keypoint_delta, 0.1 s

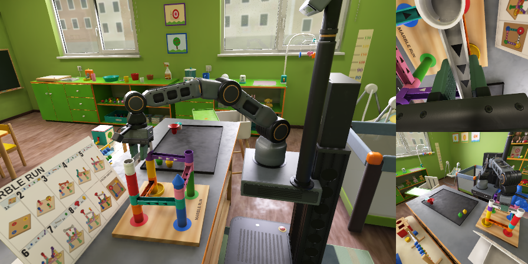R -221 384 700, -2 99 -14, -98 0 18, 23. Base. Camera 624, -1 40 92, 100 4 0

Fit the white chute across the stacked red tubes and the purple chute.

R500505501478500503522500496 B500500500
